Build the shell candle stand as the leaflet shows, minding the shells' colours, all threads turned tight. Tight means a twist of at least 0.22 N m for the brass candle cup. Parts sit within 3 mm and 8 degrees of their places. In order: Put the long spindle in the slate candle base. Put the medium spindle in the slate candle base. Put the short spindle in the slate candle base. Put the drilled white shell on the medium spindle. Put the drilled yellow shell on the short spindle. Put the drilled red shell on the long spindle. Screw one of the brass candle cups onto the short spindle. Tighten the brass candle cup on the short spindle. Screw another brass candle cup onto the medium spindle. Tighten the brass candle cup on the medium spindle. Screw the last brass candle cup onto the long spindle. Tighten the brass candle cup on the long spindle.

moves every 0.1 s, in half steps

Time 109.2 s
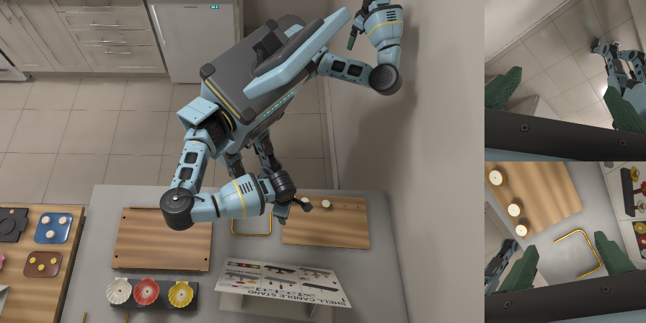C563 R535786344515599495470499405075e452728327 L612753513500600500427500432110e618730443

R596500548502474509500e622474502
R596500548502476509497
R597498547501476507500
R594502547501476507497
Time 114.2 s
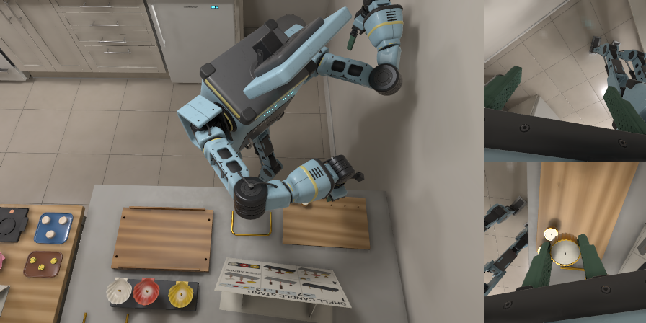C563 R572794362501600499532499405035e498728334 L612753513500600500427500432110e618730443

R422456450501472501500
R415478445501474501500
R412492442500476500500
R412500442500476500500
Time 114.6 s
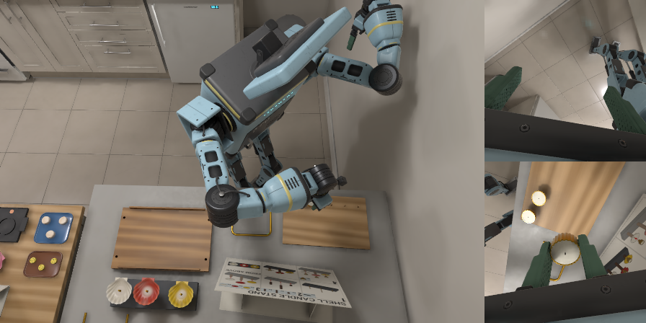C563 R555786351501600500550500413035e478727327 L612753513500600500427500432110e618730443

R412500442499476501500e403512486
R411500441499476501500e401512493
R409500442500476503500e400520497
R409500442501476501500e401520504
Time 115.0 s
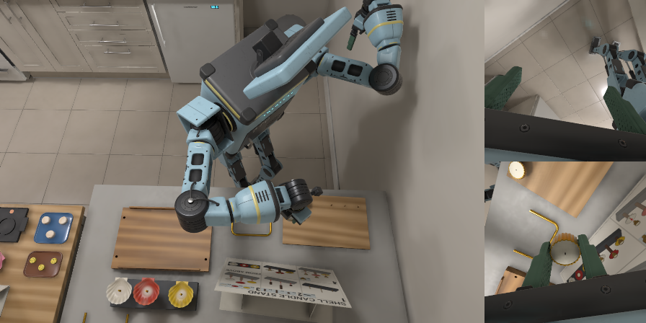C563 R536786339501600499564499423035e457731325 L612753513500600500427500432110e618729443

R411502441500476500500
R412500442500476500500
R410500444500476503500
R412500442499476501500
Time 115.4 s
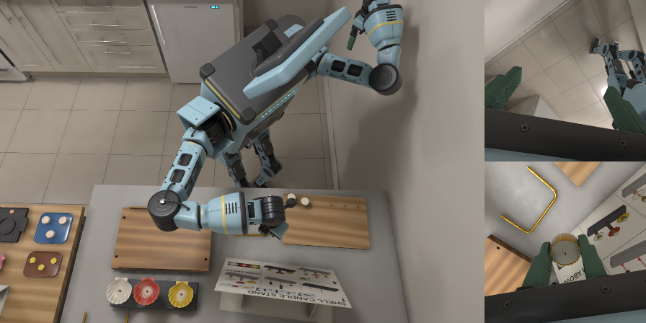C563 R514786325500600500578500438035e437736328 L612753513500600500427500432110e618730443

R411500441500476500500
R409500442500476500500
R412500442499476501500
R412500442499476501500
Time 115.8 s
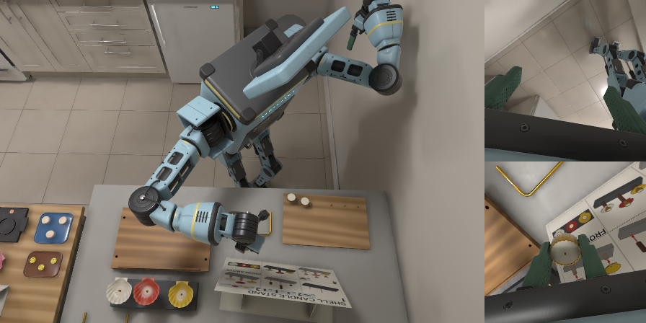C563 R494786312500600500588499453035e421743334 L612753513500600500427500432110e618730443

R411500441499476501500
R412500442500476500500
R411500441501476501500
R412498442500476500500
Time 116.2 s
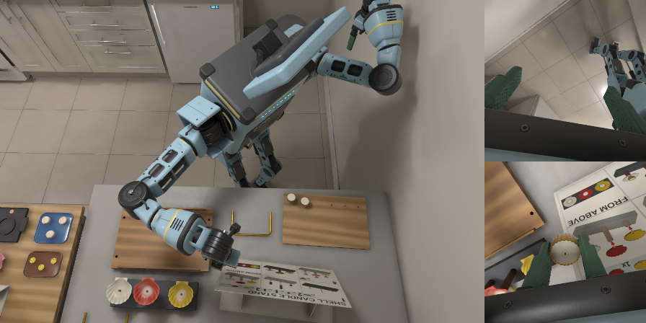C563 R475786299500600500595500469035e412747341 L612753513500600500427500432110e618730443

R412500442499476501500
R411502441499476501500
R412506442499474501500
R415522445499472501500
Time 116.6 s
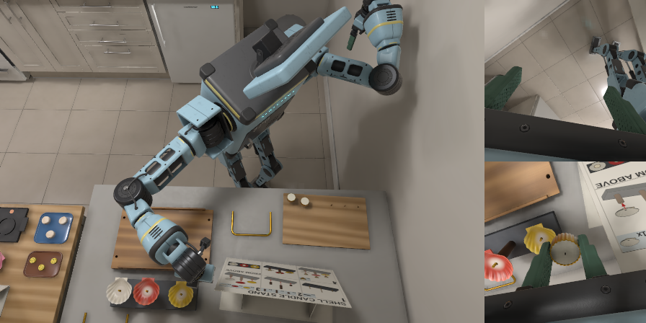C563 R456787287500600500599500487035e407749344 L612753513500600500427500432110e618730443

R422540450499472501500
R435564456500470500500
R449582465500470500500
R464594476499472501500
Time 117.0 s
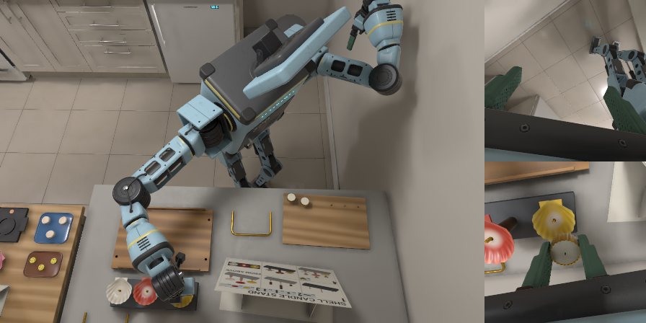C563 R442799278500600501600500509035e406750346 L612753513500600500427500432110e618730443

R475594482499476501500
R484574488500482500500
R490548493499488499500
R497524497497492500500
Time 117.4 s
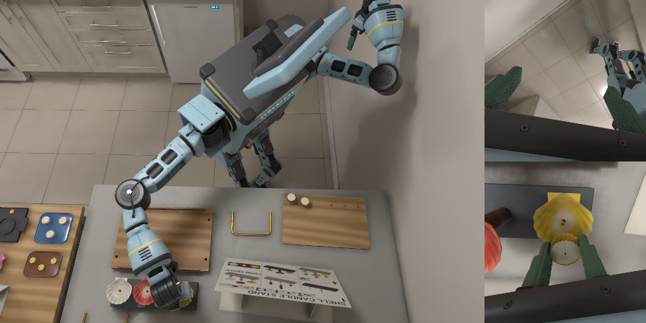C563 R438814275500600500598500521035e407751345 L612753513500600500427500432110e618730443

R500508500
R500500500500500500500
hold
R500500503
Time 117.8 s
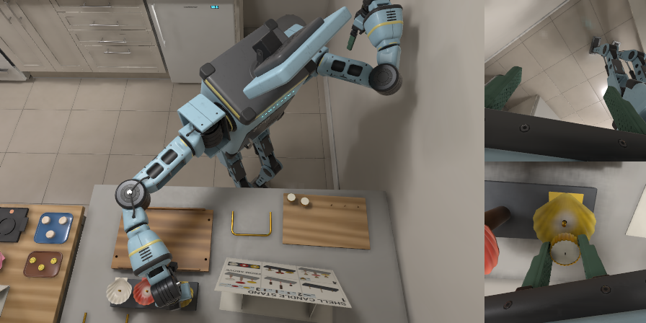C563 R437816275500600500597500524035e406752345 L612753513500600500427500432110e618730443

R498500510
R496502517
R496506520
R496510517501500499500
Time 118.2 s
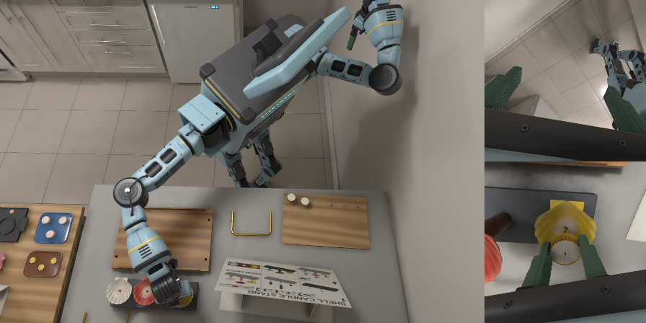C563 R437817277500600500597500524035e404752347 L612753513500600500427500432110e618730443

R497512508
R501512501
R503514500
R501514501
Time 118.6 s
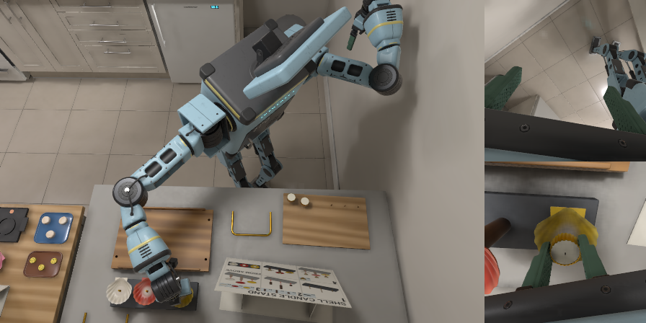C563 R437819278500600500597500524035e404752347 L612753513500600500427500432110e618730443

R500514500
R500512500
hold
hold
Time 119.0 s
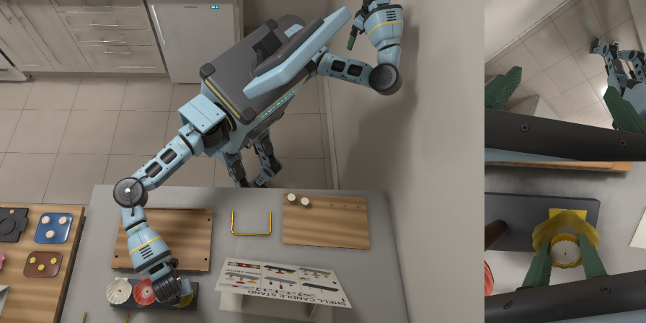C563 R437822279500600500597500524035e404752347 L612753513500600500427500432110e618730443

R500502500500546500490
R500502500500590500500
R500502500500610500500
R500502500500610500500
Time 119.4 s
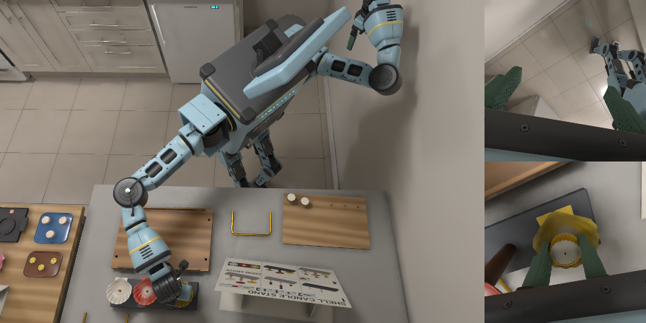C563 R437822279501600500596499472035e404752347 L612753513500600500427500432110e618730443

R500502500500610500500
R500502500500610500500
R500502500500610500500
R500502500500610500500
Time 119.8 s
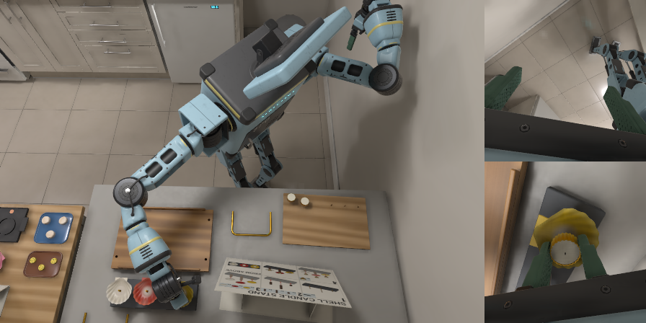C563 R437822278501600500545499411035e404752347 L612753513500600500427500432110e618730443

R500502500500610500500
R500502500500610500500
R500502500500610500500
R500502500500608500500
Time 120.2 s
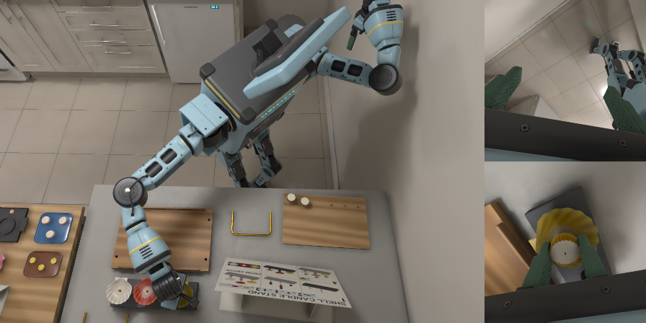C563 R437822278501600499466500406035e404751347 L612753513500600500427500432110e618730443

R500502500500608500500
R500502500500610500500
R500502500500610500500
R500502500500610500500
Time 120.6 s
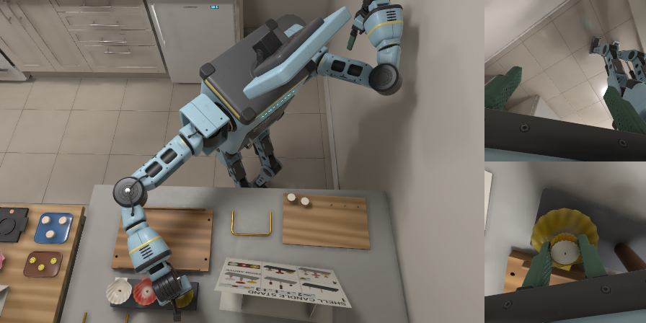C563 R437822278501600499409500460035e404751347 L612753513500600500427500432110e618730443

R500502500500610500500e503506500
R500502500500610500500
R500502500500608500500
R500502500500610500500
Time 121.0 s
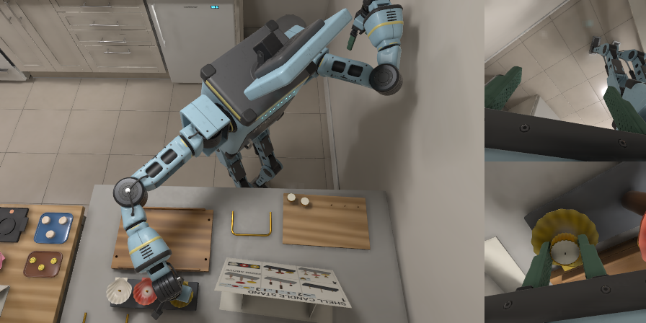C563 R437822278500600499407501538035e404752347 L612753513500600500427500432110e619730443

R500502500500610500500
R500502500500610500500
R500502500500610500500
R500502500500612500500
